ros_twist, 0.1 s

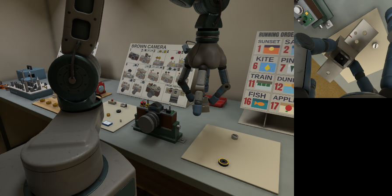R 429 -131 150, -1 0 -100, 25 -97 -1, 40, tips 0 -29 156, 98 0 155, 0 30 156, -99 0 155. Base. Camera -90 -313 350, 75 56 -35, 59 -81 -3

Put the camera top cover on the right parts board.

twist: {linear: {x: 0.017, y: -0.063, z: -0.176}, angular: {x: 0.04, y: 0.00, z: -0.61}}
gripper: {position: 0.025}
thumb: {thumb_x: 0.000, thumb_y: 0.000, thumb_z: 0.000}
index: {index_x: 0.000, index_y: 0.000, index_z: 0.000}
middle: {middle_x: 0.000, middle_y: 0.000, middle_z: 0.000}
ring: {ring_x: 0.000, ring_y: 0.000, ring_z: 0.000}
cmd_vel: {linear: {x: 0.000, y: 0.000}, angular: {z: 0.00}}
